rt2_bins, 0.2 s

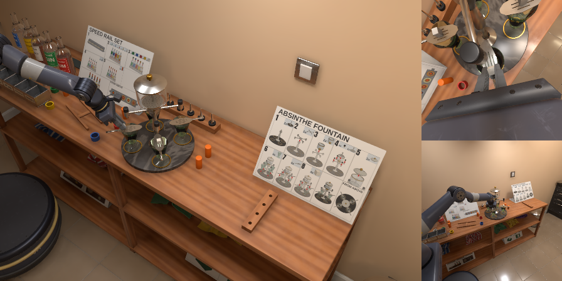R 401 -669 154, 34 -32 -88, -68 -73 0, 15. Base. Camera -399 -1665 1290, 58 41 -71, 57 -82 0

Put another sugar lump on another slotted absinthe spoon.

0 128 129 128 128 128 128 230 128 128 128
